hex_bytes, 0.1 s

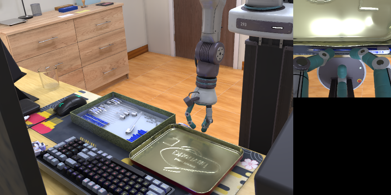R 126 510 801, -14 98 -15, -33 10 94, 27, tips 0 -20 123, 17 10 123, -17 10 123. Camera 538, -4 45 89, 100 8 0

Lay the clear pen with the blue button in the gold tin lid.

82E7F480B7CA7BC7FCC60800800800800800800800800800
